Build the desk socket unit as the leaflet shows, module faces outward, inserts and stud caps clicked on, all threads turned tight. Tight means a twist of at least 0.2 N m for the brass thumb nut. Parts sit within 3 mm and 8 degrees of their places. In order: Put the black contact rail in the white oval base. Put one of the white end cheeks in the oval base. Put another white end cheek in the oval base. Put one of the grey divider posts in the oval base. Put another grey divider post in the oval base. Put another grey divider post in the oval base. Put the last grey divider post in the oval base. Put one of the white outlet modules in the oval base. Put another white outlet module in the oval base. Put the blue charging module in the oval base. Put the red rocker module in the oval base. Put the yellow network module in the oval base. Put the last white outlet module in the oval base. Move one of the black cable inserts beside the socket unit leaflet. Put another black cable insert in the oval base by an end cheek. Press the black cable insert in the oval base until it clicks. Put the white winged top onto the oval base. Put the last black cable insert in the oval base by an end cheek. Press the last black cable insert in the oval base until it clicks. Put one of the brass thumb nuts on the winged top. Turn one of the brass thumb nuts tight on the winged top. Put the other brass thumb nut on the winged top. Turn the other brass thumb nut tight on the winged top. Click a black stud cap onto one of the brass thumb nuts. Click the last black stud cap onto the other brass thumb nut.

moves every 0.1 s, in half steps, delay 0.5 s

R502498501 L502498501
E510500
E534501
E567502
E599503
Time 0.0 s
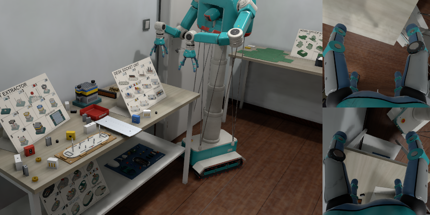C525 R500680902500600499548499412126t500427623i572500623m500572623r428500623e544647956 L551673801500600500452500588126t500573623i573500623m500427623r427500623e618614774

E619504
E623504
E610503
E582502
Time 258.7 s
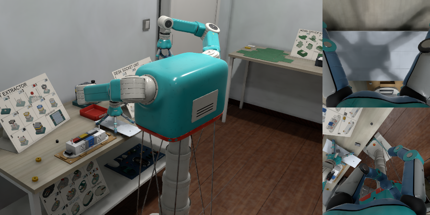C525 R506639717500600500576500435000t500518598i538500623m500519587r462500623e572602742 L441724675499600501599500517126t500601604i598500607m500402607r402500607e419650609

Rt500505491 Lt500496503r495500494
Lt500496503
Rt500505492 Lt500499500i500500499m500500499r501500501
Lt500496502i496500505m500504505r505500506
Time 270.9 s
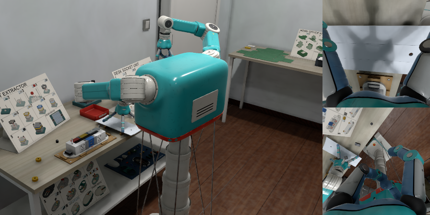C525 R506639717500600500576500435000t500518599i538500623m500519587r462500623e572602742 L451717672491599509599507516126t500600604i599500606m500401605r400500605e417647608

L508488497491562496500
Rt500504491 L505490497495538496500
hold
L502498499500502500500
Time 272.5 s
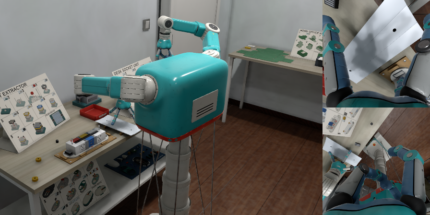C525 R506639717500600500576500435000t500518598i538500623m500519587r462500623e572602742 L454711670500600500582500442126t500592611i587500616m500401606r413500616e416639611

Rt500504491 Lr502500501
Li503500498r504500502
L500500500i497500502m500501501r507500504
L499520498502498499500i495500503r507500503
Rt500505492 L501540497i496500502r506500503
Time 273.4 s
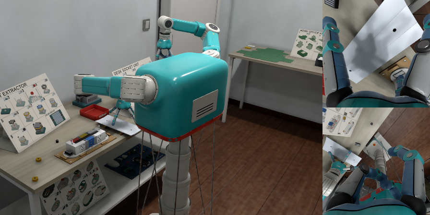C525 R506639717500600500576500435000t500518598i538500623m500519587r462500623e572602742 L453711670500600500582500442126t500592611i586500617m500401606r418500619e416639611

L502508499
hold
Rt500505492
hold
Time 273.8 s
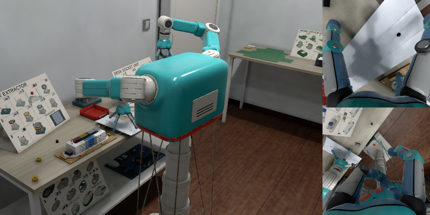C525 R506639717500600500576500435000t500518599i538500623m500520587r462500623e572602742 L453719670501600501583500444126t500592611i581500620m500402607r424500622e417644610

Rt500504491 Li495500502r503500501
Rt500504491 Li495500501r503500500
Lr503500500
Li496500500r503500500
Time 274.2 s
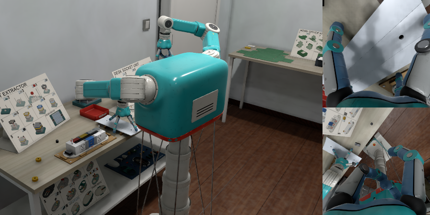C525 R506639717500600500576500435000t500518599i538500623m500519587r462500623e572602742 L453722670501600502583500444126t500592611i576500621m500402607r424500622e418646610

Li495500501r505500501
Rt500505492 Li494500501r506500501
Li494500501r506500501
Rt500504491 Li495500500r506500500
Rt500504491 Li495500500r506500500
Li495500500r506500500
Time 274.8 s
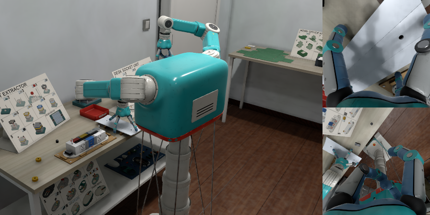C525 R506639717500600500576500435000t500518598i538500623m500519587r462500623e572602742 L453722670501600502583500444126t500592611i571500623m500402607r428500622e418646610

Li495500500r506500500
Li495500500r505500500
Rt500505492 Li496500499r504500500
Li495500499r506500500
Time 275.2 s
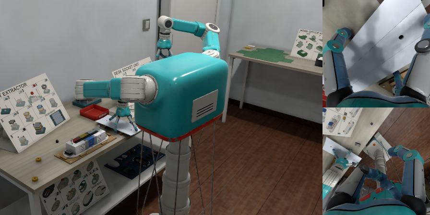C525 R506639717500600500576500435000t500518599i538500623m500520587r462500623e572602742 L453722670501600502583500444126t500592611i564500624m500402607r435500623e418646610

Rt500504491 L502488499i494500499r507500500
Rt500504491 L502476499i491500500r508500500
L499460498i489500501r510500500
L499450498i487500502r511500500
L500438500r512500501e489474497
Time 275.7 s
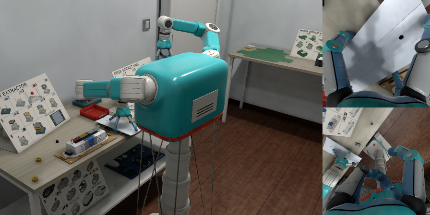C525 R506639717500600500576500435000t500518599i538500623m500519587r462500623e572602742 L453722670501600502583500444126t500592611i559500623m500402607r441500623e418646610

Rt500505492 L502436499
L502456499
Rt500504491
Rt500504491
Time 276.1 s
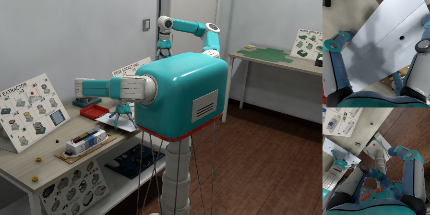C525 R506639717500600500576500435000t500518598i538500623m500519587r462500623e572602742 L453716670501600502583500444126t500592611i558500622m500402607r443500623e417643610

hold
L498494497500498500500
L487480482500488500500
Rt500504492 L473464465498478501500
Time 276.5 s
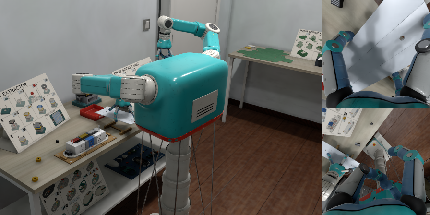C525 R506639717500600500576500435000t500518599i538500623m500520587r462500623e572602742 L453706670501600502583500444126t500592611i558500623m500402607r443500623e415638610

L461452449498466501500
Rt500504491 L455444439499458503500
L450444435499454503500
L448450431500452500500
Rt500505491 L443462427500452500500
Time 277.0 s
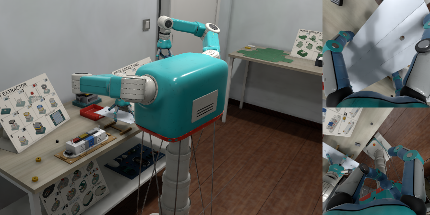C525 R507639717500600500576500435000t500518598i538500623m500519587r462500623e572602742 L452705669501600501585500447126t500592611i558500623m500402607r443500623e413637608

L441474424498450501500
Rt500505492 L440486422499450503500
L440494422499450503500
Rt500504491 L440498419499448503500
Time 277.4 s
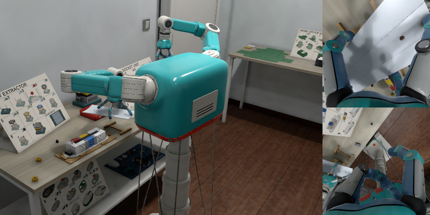C525 R506639717500600500576500435000t500518598i538500623m500519587r462500623e572602742 L442694656499600501596501474126t500592611i558500623m500402607r443500623e404630596

L440500422499448503500
L440500422499448503500
L439500420499448503500
L439500420499448503500
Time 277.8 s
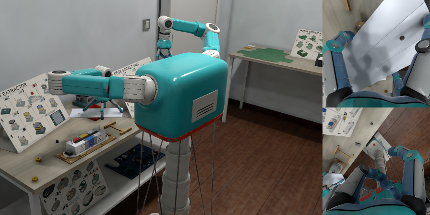C525 R506639717500600500576500435000t500518599i538500623m500519587r462500623e572602742 L429689640498600501599501511126t500592611i558500623m500402607r443500623e398625576

Rt500505492 L441500424499448503500
L450500435499456503500
Rt500505491 L461500449499466503500e515480453
L479498470501482502500
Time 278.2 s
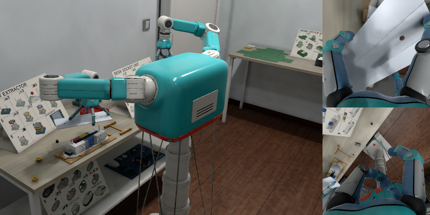C525 R506639717500600500576500435000t500518598i538500623m500519587r462500623e572602742 L416689624497600500588503548126t500592611i558500623m500402607r443500623e397623555

Rt500504491 L495496492500494500500
L502498499
Rt500504492
R498498497500504500500
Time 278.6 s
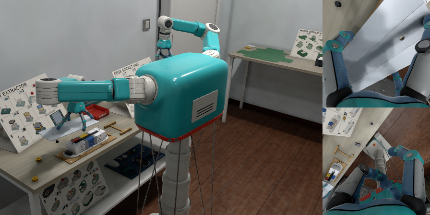C525 R506639716500600500576500435000t500518599i538500623m500519587r462500623e572602742 L403690608495600499564504577126t500592611i558500623m500402607r443500623e400619538

R482498486497528499500
R463496474493554500500t500504491
R451496467490568499500
R449498463492572498500
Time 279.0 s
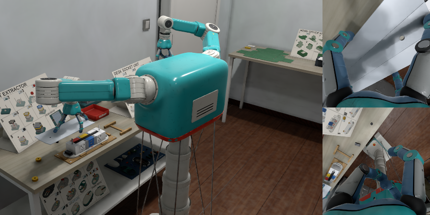C525 R506639717500600500576500435000t500518598i538500623m500519587r462500623e572602742 L400690604495600498557504582126t500592611i558500623m500402607r443500623e401618535

R449498463491574496500
R449498463491574496500e450486491
R449498463491574496500t500505492
R449498463491576496500
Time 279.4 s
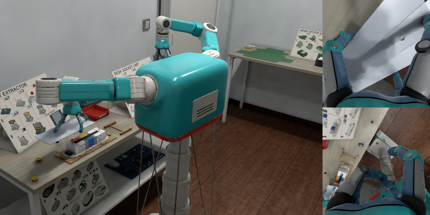C525 R502639714500600497561498421000t500518599i538500623m500519587r462500623e567602742 L400690604495600498557504582126t500592611i558500623m500402607r443500623e401618535

R450500465490576492500t500504491
R454504467490574487500t500504491
R463516474492572486500e464494487
R474526481492572486500e476500491
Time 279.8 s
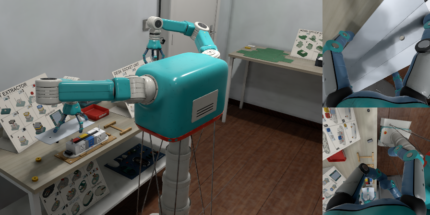C525 R491639706500600490510490401000t500518598i538500623m500519587r462500623e555600741 L400690604495600498557504582126t500592611i558500623m500402607r443500623e401618535

R485540488492574484500e486506497
R493552493490572480500t500505492
R498558497489572479500
R500560500491570478500t500504491
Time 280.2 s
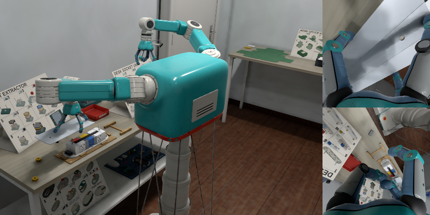C525 R479639699499599484455485412000t500518598i538500623m500519587r462500623e544599739 L400690604495600498557504582126t500592611i558500623m500402607r443500623e401618535

R503562501492570476500t500504491
R503562501491570475500
R502562499491570475500e498522504
R500562500491570475500
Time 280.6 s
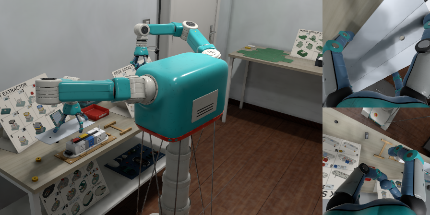C525 R475648696501597478415489449000t500518599i538500623m500519587r462500623e541600738 L400690604495600498557504582126t500592611i558500623m500402607r443500623e401618535

R503562501491570475500t500505492
R503562501490570476500
R503562501490570476500t500504491
R503562501491570475500t500504491e502524503
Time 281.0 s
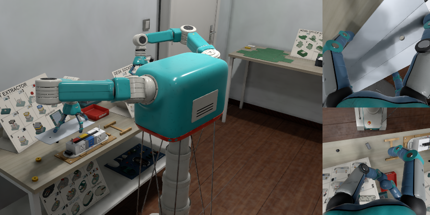C525 R475662696505595469400505500000t500518598i538500623m500519587r462500623e540606739 L400690604495600498557504582126t500592611i558500623m500402607r443500623e401618535

R502560499492570476500
R502560499492570476500
R504562500491570475500
R504564500491570475500t500505492
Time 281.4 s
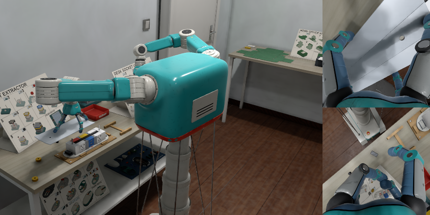C525 R475676696504591460416525548000t500518599i538500623m500519587r462500623e540612740 L400690604495600498557504582126t500592611i558500623m500402607r443500623e401618535

R502566499491570475500e500524500
R502568499491566478500t500504491e497524499
R502564499495546484500t500504491
R502556499497524492500
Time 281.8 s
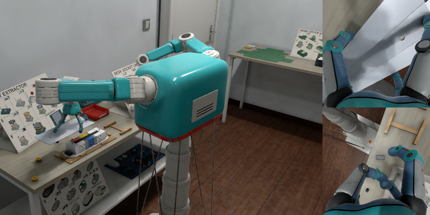C525 R475690696498588453458542580000t500518598i538500623m500519587r462500623e541618741 L400690604495600498557504582126t500592611i558500623m500402607r443500623e401618535

R500528500499510498500
hold
R502498499t500505492
hold
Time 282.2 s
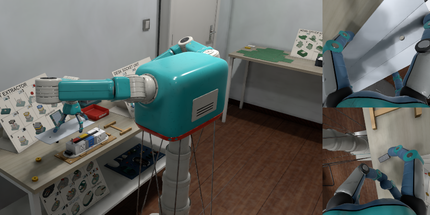C525 R475705696489586450511551585000t500518599i538500623m500520587r462500623e541623741 L400690604495600498557504582126t500592611i558500623m500402607r443500623e401617535

R502502499t500504491
R501518497501500502500t500504491
R500538493504500502500
R500538493504500502500
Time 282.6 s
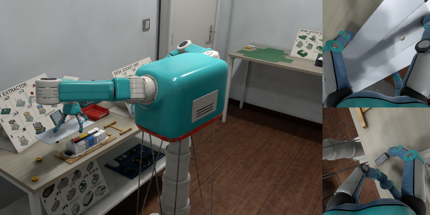C525 R475713696487586450522552583000t500518598i538500623m500519587r462500623e541628741 L400690604495600498557504582126t500592611i558500623m500402607r443500623e401618535

R499528498
R501522502
R502518499
hold
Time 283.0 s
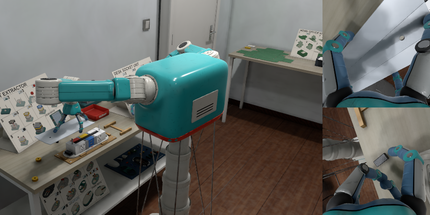C525 R475716695486586451522551583000t500518598i538500623m500519587r462500623e540629740 L400690604495600498557504582126t500592611i558500623m500402607r443500623e401618535

R502500499
R502498499
hold
Ri491500500r508500500
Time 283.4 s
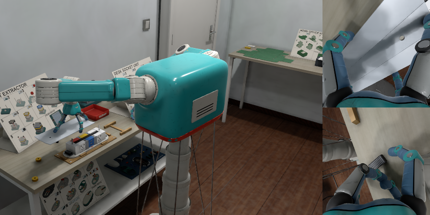C525 R475723695485586452522550584000t500518598i538500623m500519587r462500623e539634739 L400690604495600498557504582126t500592611i558500623m500402607r443500623e401618535

Ri489500501r512500501
Ri489500501r512500500
Ri490500500r511500499
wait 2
Ri497500500r503500500
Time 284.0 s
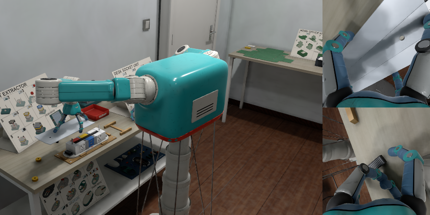C525 R475724695485586452522550584000t500518598i536500623m500519587r463500623e539635739 L400690604495600498557504582126t500592611i558500623m500402607r443500623e401618535

Ri495500499r505500500
Ri493500498r507500500
Ri492500497r508500499
Ri491500497r509500497
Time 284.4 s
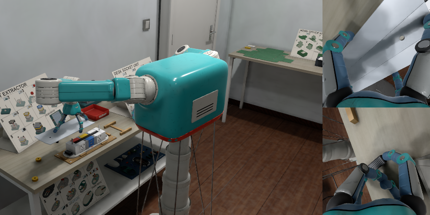C525 R475724695485586452522550584000t500518598i524500624m500519587r476500623e539635739 L400690604495600498557504582126t500592611i558500623m500402607r443500623e401618535

Ri490500496r510500495
Ri489500495r508500495
R502494499
R502474499
R496454493498502501500
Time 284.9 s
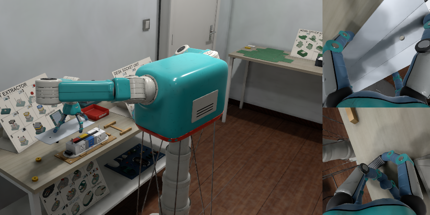C525 R475724695485586452522550584000t500518598i523500624m500519587r477500625e539635739 L400690604495600498557504582126t500592611i558500623m500402607r443500623e401618535

R470452467496506500500
R445460438493512500500e447484479
R427472421490516499500e433494468
R420482413489518497500e424506458
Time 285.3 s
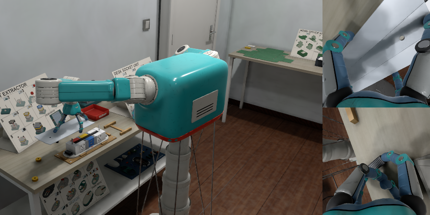C525 R475724695485586452522550584000t500518598i522500623m500519587r477500623e539635739 L400690604495600498557504582126t500592611i558500623m500402607r443500623e401618535

R421486410487520498500
R420486409487520498500
R421486410488520500500
R421488410490518499500
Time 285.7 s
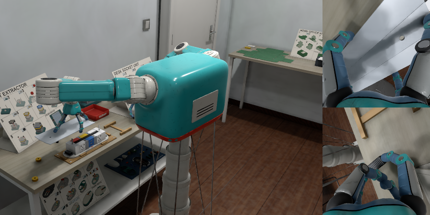C525 R469715688483585450525553581000t500518598i521500623m500519587r476500623e534630738 L400690604495600498557504582126t500592611i558500623m500402607r443500623e401618535

R422488412489518497500
R428494418489516497500e448518431
R453516447493512500500e468526449
R481534477497506502500e489534471
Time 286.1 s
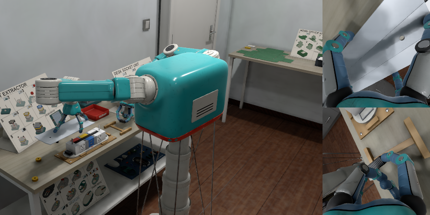C525 R451712669477580445537559571000t500518598i521500623m500519587r476500623e518633728 L400690604495600498557504582126t500592611i558500623m500402607r443500623e401618535

R499526494
R502508499
hold
hold
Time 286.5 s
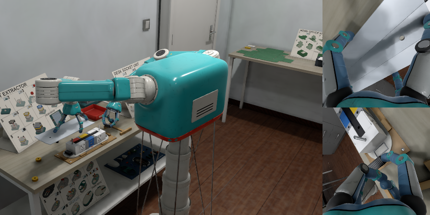C525 R433710650471576442547564561000t500518598i521500623m500519587r476500623e505637714 L400690604495600498557504582126t500592611i558500623m500402607r443500623e401618535

R501498497
R498500497502498499500
R496508493
R496518490
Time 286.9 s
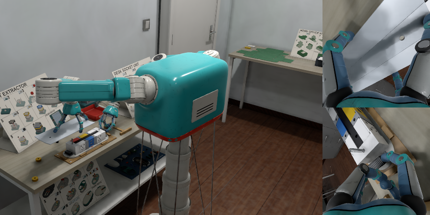C525 R431716647469575441548565558000t500518598i521500623m500519587r476500623e503641710 L400690604495600498557504582126t500592611i558500623m500402607r443500623e401618535

R499518494
R500512500
R500504507
R499500510
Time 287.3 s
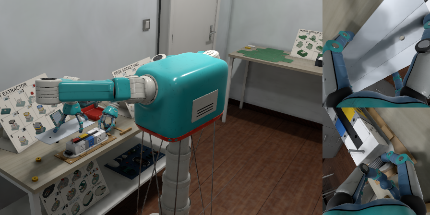C525 R430716647470576442548565559000t500518598i521500623m500519587r476500623e503642709 L400690604495600498557504582126t500592611i558500623m500402607r443500623e401618535

R500498507504500500500
R501498502510502501500
R499498498516500499500
R501498497521500499500
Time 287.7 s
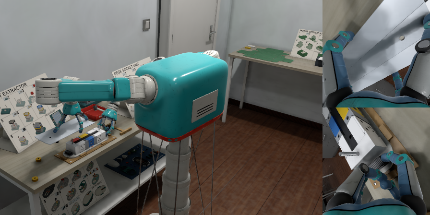C525 R429720646470576442548565559000t500518598i521500622m500519587r476500623e503645707 L400690604495600498557504582126t500592611i558500623m500402607r443500623e401618535

R501498497522500498500
R501498497521500499500
R501500497513500499500
R502500499
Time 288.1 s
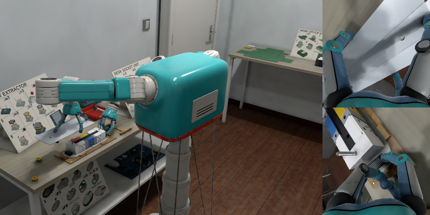C525 R429720647470578445548562562000t500518598i520500622m500519587r475500623e502644706 L400690604495600498557504582126t500592611i558500623m500402607r443500623e401618535

hold
hold
Ri510500499r489500500
Ri508500498
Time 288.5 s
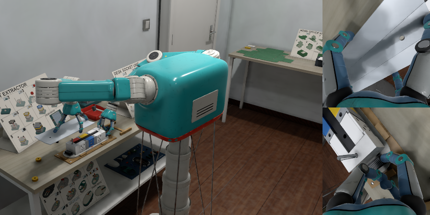C525 R429720646471586457549552571000t500518598i520500622m500519587r475500623e497635701 L400690604495600498557504582126t500592611i558500623m500402607r443500623e401618535

Ri508500498r489500499
Ri511500501r494500500
Ri507500502r499500500
Ri505500503r502500500
Ri501500502r503500500
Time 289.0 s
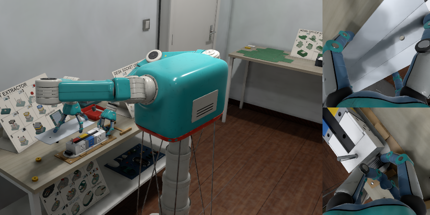C525 R429721646471586458549551571000t500518598i521500622m500519587r474500623e496634700 L400690604495600498557504582126t500592611i558500623m500402607r443500623e401618535

hold
hold
R502484499
R504472495
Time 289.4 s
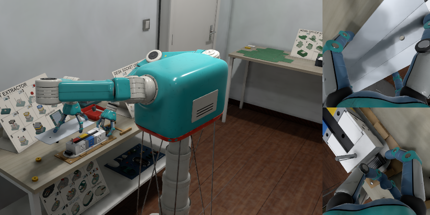C525 R429721647471586458549551571000t500518598i532500621m500519587r464500623e496634700 L400690604495600498557504582126t500592611i558500623m500402607r443500623e401618535

R516476488
R528488480
R535494476e490462487
R534496479e488460481
R522498486e496476490
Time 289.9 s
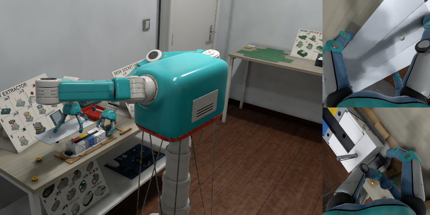C525 R429720647471586458549551571000t500518598i534500623m500519587r467500623e496633700 L400690604495600498557504582126t500592611i558500623m500402607r443500623e401618535

R510502494e497500495
R503506498e498508497
R500506500e499510498
R502508499e500514500
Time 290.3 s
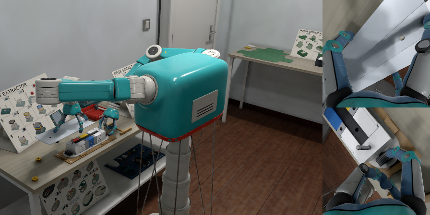C525 R434717643471586458549551571000t500518598i533500623m500519587r467500623e495626700 L400690604495600498557504582126t500592611i558500623m500402607r443500623e401618535

R503510498e499516498
R503514498i503500502e501512497
R503516498i505500503e502514499
R505518497i506500503e499524498
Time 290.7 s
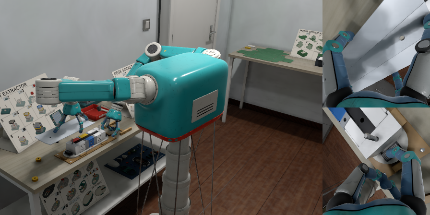C525 R437718641471586458549551571000t500518598i533500623m500519587r467500623e494623698 L400690604495600498557504582126t500592611i558500623m500402607r443500623e401618535

R508520497i507500503e500526500
R508520497i508500503e501526502
Re501526502
hold
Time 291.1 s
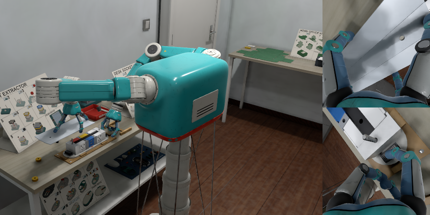C525 R436718641470586458548551571000t500518598i531500622m500519587r467500623e494624698 L400690604495600498557504582126t500592611i558500623m500402607r443500623e401617535

Ri507500503
R508516497
R508500497i506500503
R508482497i505500503
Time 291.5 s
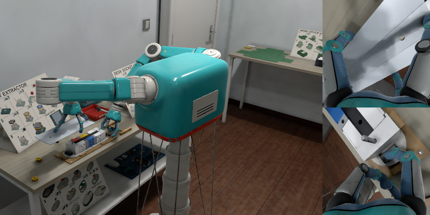C525 R436719641469585459548552571000t500518598i530500621m500519587r467500623e494624698 L400690604495600498557504582126t500592611i558500623m500402607r443500623e401618535

R503468498i503500503
R497460502
R473462517500502496500i499500500
R450468533499502491500i498500499
R464482525499502491500
